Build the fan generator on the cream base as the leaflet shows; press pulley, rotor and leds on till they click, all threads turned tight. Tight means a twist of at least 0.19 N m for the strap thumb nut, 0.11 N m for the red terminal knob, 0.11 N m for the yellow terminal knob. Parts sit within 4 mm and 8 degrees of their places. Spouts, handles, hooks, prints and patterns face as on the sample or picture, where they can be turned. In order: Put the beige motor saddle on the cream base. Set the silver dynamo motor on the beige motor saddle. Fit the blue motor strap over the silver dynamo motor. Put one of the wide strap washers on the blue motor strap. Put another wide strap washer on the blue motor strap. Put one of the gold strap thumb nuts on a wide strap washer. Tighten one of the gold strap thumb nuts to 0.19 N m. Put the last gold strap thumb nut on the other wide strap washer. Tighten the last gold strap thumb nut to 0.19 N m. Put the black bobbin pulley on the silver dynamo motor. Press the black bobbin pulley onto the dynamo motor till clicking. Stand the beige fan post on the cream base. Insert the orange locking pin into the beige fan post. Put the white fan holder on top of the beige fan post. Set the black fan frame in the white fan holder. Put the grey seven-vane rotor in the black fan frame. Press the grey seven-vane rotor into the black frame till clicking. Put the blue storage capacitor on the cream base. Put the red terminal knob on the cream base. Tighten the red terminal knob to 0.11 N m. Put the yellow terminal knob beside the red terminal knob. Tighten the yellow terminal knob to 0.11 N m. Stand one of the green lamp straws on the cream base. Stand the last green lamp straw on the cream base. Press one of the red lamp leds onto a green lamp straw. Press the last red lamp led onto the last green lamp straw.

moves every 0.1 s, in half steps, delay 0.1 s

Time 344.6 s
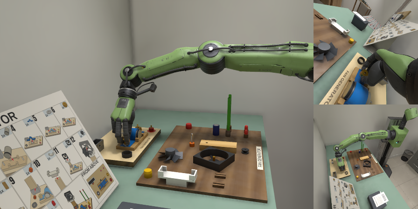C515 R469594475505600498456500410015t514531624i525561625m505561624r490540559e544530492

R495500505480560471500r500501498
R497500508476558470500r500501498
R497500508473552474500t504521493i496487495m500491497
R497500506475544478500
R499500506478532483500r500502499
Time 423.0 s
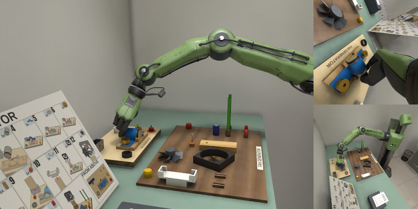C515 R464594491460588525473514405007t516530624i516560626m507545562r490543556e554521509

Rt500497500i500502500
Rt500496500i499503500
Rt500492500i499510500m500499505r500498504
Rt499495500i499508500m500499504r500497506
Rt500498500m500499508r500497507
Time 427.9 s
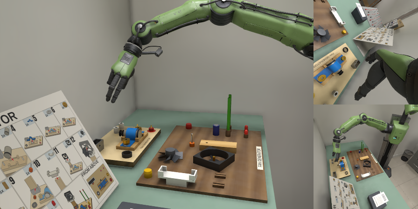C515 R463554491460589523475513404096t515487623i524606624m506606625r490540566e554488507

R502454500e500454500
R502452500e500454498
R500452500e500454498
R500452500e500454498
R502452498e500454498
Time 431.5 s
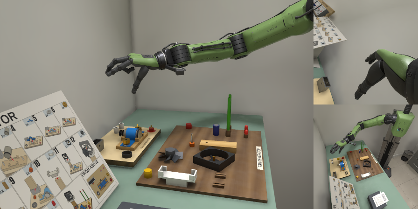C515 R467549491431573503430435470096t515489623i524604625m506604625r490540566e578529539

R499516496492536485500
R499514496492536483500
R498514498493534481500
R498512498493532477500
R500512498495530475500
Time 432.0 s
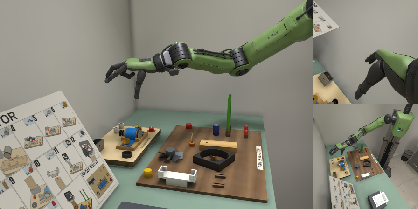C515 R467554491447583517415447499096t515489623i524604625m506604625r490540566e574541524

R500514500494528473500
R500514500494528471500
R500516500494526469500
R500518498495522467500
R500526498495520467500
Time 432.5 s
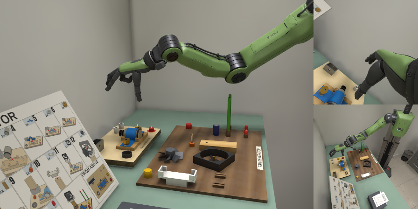C515 R468558490476595521407472522096t515489623i524604625m506604625r490540566e566542507

R501536496493516465500
R503556494495512467500
R503580492494508473500
R505590497495504481500
R504580499497502490500
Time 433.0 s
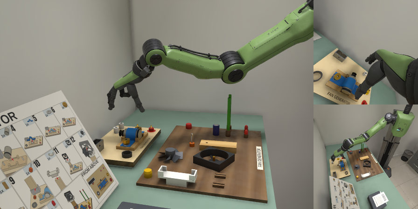C515 R470575489504599517405498532096t515489623i524604625m506604625r490540566e561540495

R504552501499500496500
R502524500
hold
hold
R500512502
R501524504
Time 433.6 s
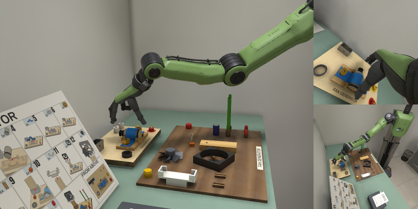C515 R470583489506599516405500532096t515489623i524604625m506604625r490540566e562542494

R501534504498500500500
R500534502
R502532502
R502526500
R502522500
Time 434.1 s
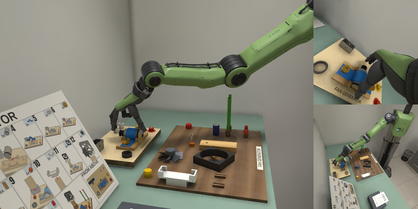C515 R471590490506599515405501532096t515489623i524604625m506604625r490540566e563543494

R500516500498500500500
hold
R500502500
hold
Rt500507501i500494501m500495500
hold
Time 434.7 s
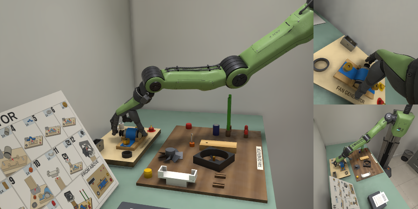C515 R471593490506599514405501532096t515490623i524604625m506604625r490540566e563543494

Rt500505501i500495500m500495500
Rt500499501i500497500m500495500
Rt500499501i500497500m500495500
Ri500496500m500495500
Rm500495500
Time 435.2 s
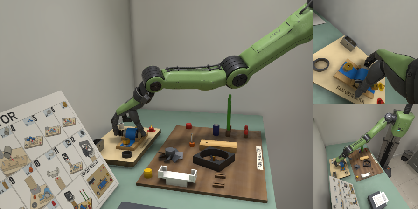C515 R471593490506599514405501532087t515492624i524595626m506595625r490540566e563543494

Ri500497500m500495500
Ri500497500m500495500
Ri500497500m500495500
Ri500497500m500495500
Ri500497500m500495500
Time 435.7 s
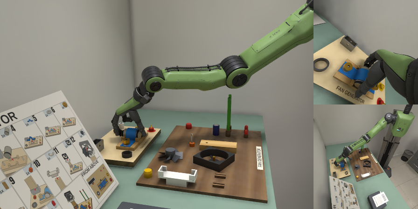C515 R471593490506599514405501532082t515492624i524590626m506588625r490540566e563543494

Ri500497500m500495500
Ri500497500m500501500
Ri500496500
hold
Ri500496500
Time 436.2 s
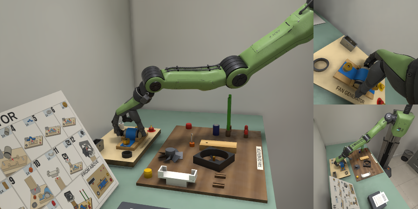C515 R471593490506599514405501532080t515492624i524586626m506587625r490540566e563543494

Rt500507502i500498500m500496500
Rt500526503i499489499m500487498r500500498
Rt502548500i498479498m500478495r500500497
Rt503560492i498471495m500473492r500500497
Ri498470494m499472491r500500497
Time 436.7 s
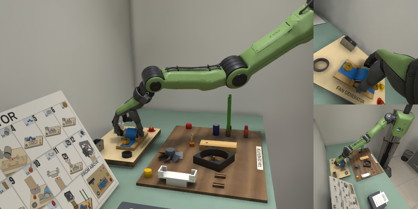C515 R471593490506599514405501532066t515503626i523584626m506584625r490540563e563544494

Rt503554489i498468493m499470490r500500497
Rt503553489r500500497
Rr500500497
Rm499471491r500501497
hold
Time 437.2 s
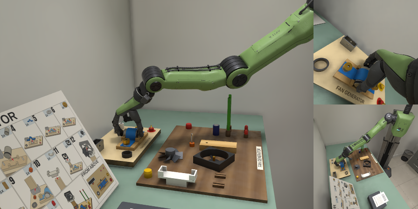C515 R471593490506599514405501532066t516503626i524583625m506583625r490541559e563544494

hold
R500500500500500500500t501528499i499484498m500485497
Rt500501500i500499500m501500500r500499501
Rt500499500i500502500m500501500
Rt500498500i500503500m500503500
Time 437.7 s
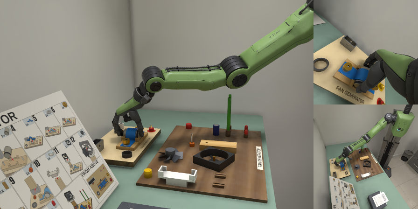C515 R471593490506599514405501532070t516500626i524585625m506585625r490541558e563544494

Rt500498500i500504500m500503500
Rt500494499i500512500m500512500r500500502
Rt499491498i500518499m500519500r500500504
Rm500516500r500500505
Rt500495498r500500505
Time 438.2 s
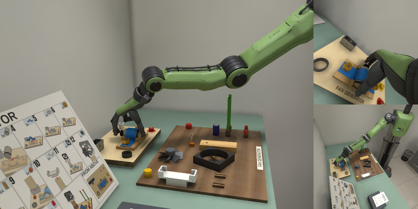C515 R471593490506599514405501532096t515491624i524603625m506603625r490540562e563544494

Rt500497499m500502500
Rr500500502
Rt500500501
hold
hold
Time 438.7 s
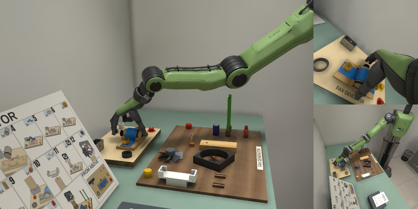C515 R471593490506599514405501532096t515489624i524604625m506605625r490540566e563544494

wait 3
R500496500
R500486500e500488500
R500476500e500478500
R500478500e500478500
Re500490500
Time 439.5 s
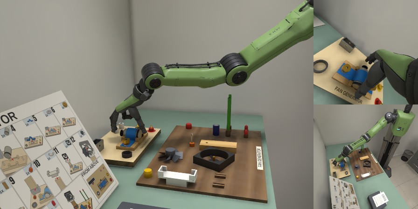C515 R471590490506599514405501532096t515489624i524604625m506605625r490540566e563540494

hold
hold
hold
hold
R500478498t500509501i500490501m500494500
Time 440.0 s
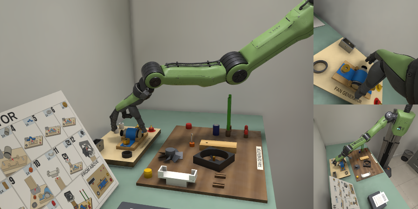C515 R471590490506599514405501532096t515489624i524604625m506605625r490540566e563540494

R497458495t500514501i500485501m500488500
R495450493t500513500i500487500m500488500
R499458494500500500500t500509500i500496500m500488500
R501474496i500496500m500495500
Rm500495500
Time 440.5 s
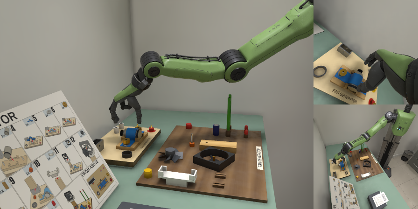C515 R470580489506599515405501533068t515506625i524589625m506589625r490540566e562538494

R500498500500500500500t500510500i499495500m500498500
Rt500501500i500499500
Rt500511499i499494500m500494499r500500499 B500500499
Rt500496500i500501500m500499500r500500501 B500500491
Rm500501500 B500500479
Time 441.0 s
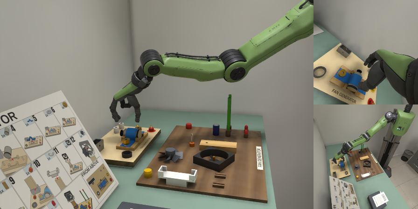C515 R470580490506599515406501533055t515514624i523583626m506584625r490540565e562538495

Rr500500501 B500500472
B500500478
hold
hold
hold
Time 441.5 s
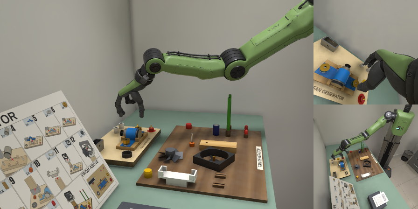C515 R472580502507599514408501539064t515507625i524587625m506587625r490540566e564538501

hold
hold
R502496502
R506482503508492503500
R510468503513484506500
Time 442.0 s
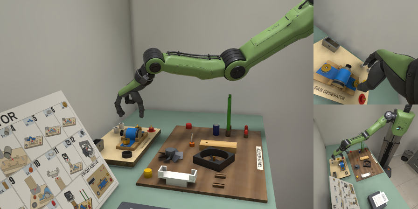C515 R472578501506598516407499537064t515507625i524587625m506587625r490540566e565538502

R518470504519476507500
R524480503523470507500
R528496500523468507500
R531506494521468509500
R536510489521466507500
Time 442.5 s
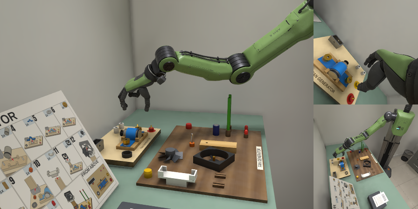C515 R479575502490593536401487507064t515507625i524587625m506587625r490540566e573545511

R538512485521466507500
R541510484520466505500
R543510480520466505500
R548510474520464505500
R552510473518464504500
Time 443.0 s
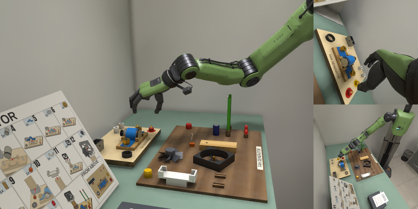C515 R490577498473584546405484473064t515507625i524587625m506587625r490540566e585549522

R557508470518464504500
R559508466516464502500
R566508463516464502500
R568506461514464502500
R574506460514462502500
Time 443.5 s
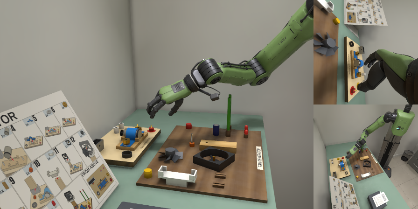C515 R503578490457577546417487445064t515507625i524587625m506587625r490540566e597550533

R579506459512462502500
R584504459512462502500
R589500458510462501500
R595498457508460501500
R601500458508460499500
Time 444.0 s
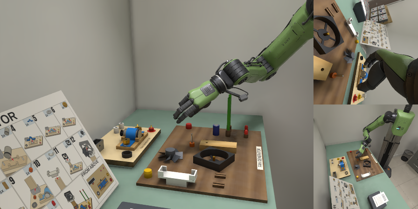C515 R524577479440572536442492419064t515507625i524587625m506587625r490540566e608547542

R606506462506462497500
R609516469505464495500
R604536480505468493500
R590554492503476490500
R570560504503486490500
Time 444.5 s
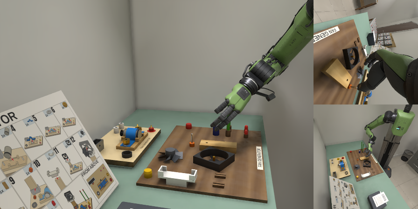C515 R550583471435573521468499405064t515507625i524587625m506587625r490540566e624545548

R549552509503492492500
R525530508
R509512505
hold
hold
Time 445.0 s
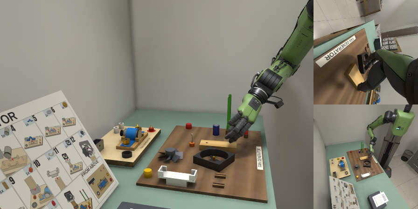C515 R556591472437575519472501404064t515507625i524587625m506587625r490540566e631546548

R496516499
R492534501
R490542501
R490538503500500502500
R492530501
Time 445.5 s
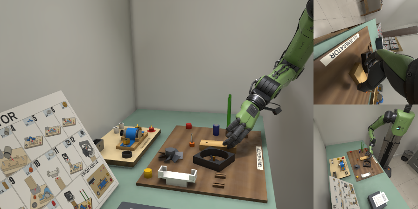C515 R555598473436574519471500404064t515507625i524587625m506587625r490540566e635550544

R494524501
hold
R500504500500500500500
hold
R500500500t500504500i500495500m500495500
hold
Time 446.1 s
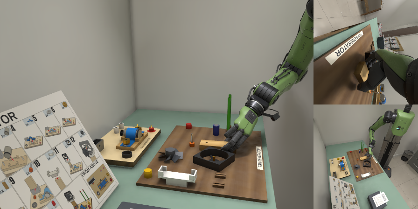C515 R554601473436574520471500404061t515509625i524584626m506585625r490540566e637552542

Rm500495500
Rt500503500i500495500m500495500
Rt500503500i500495500m500495500
Rt500504500i500495500m500495500
Ri500495500m500495500
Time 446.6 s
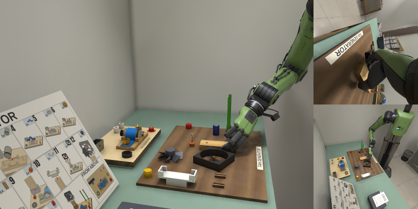C515 R554601473436574520471500404049t515513625i524578626m506578625r490540566e637552542

Rt500504500i500495500m500495500
Rt500504500i500495500m500495500
Rt500500499i500499500m500499500
Rt500514498i499494499m500495498r500500498
Rt502528494i499488497m500489496r500500497
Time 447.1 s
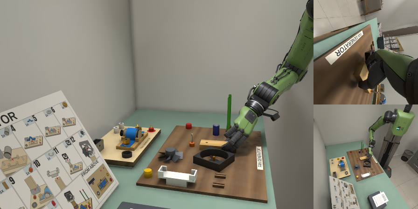C515 R554601473436574520471500404044t515515624i524574626m506574625r490540566e637552542

Rt503537489i498483495m500484494r500500497
Rr500500497
Rt503536489i498481495m499482494r500500497
Rr500500497
Rr500500497
hold
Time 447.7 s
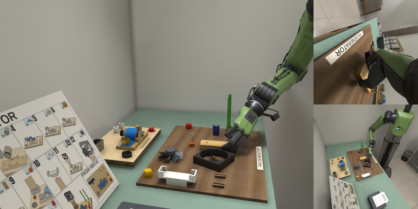C515 R554601473436574520471500404041t516518624i523573625m506573625r490540560e637552542

Rr500501497
R500492500
R500478500
R502474500r500501498
hold
R500496500500500500500
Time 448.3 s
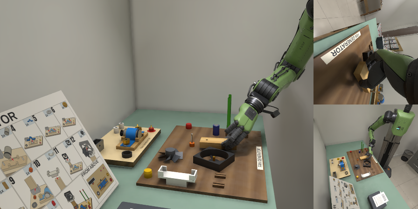C515 R554597473436574519471500404041t516518624i523573625m506573625r490542556e634550544

R500500500
hold
R500496500
R500482500e500482500
R500464500e500464500
R500452498e500452500
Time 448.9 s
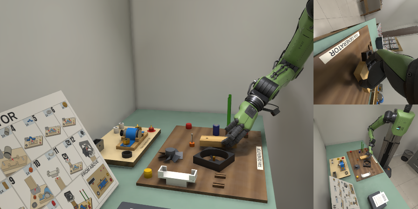C515 R554594473436574519471500404041t516518624i523573625m506573625r490542556e634546545

R502450498e498454502
R500456500e500456500
R500470500e505466497
hold
hold
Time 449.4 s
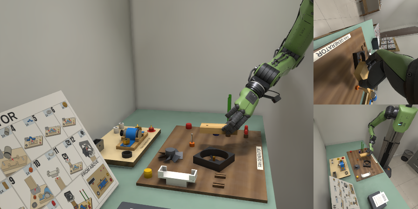C515 R554585473436574519471500404041t516518624i523573625m506573625r490542556e634537545

hold
hold
hold
B500500501
Rt501535489r500501500 B500500507
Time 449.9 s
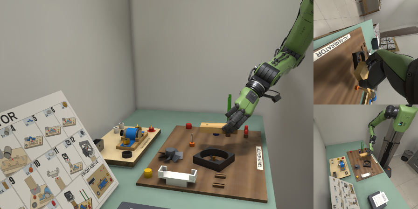C515 R554585473436574519472500404041t516518624i523573625m506573625r490542556e634537545

B500500518
B500500531
B500500543
B500500553
R500498498 B500500562
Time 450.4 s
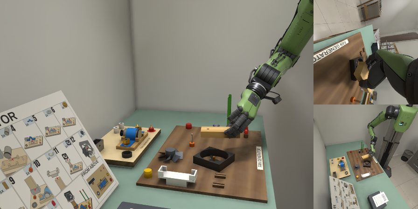C515 R553585457434574510485500401041t515518624i523573625m506573625r490543556e624537540

B500500569
B500500575
R500500498 B500500580
B500500582
B500500582
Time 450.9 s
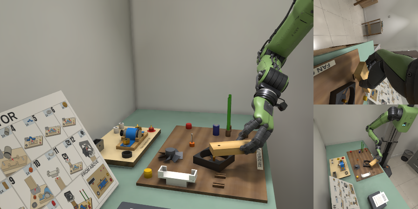C515 R558585425434574492513500401041t515518624i523573625m506573625r490543556e604537524

B500500582
Rt504535489 B500500579
B500500574
B500500568
B500500560
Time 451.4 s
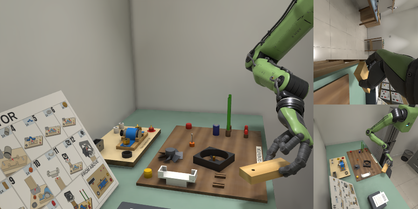C515 R570585398438574476537500407041t516518624i523573625m506573625r490543556e589537504

B500500551
B500500539
B500500529
B500500516
R500500502 B503500503
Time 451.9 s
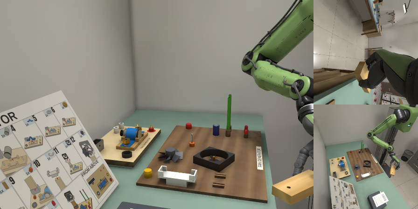C515 R578585385441574468549500413041t516518624i523573625m506573625r490543556e583537493

B513500484
B527499465
B540498449
R497502494 B547498442
B545498446
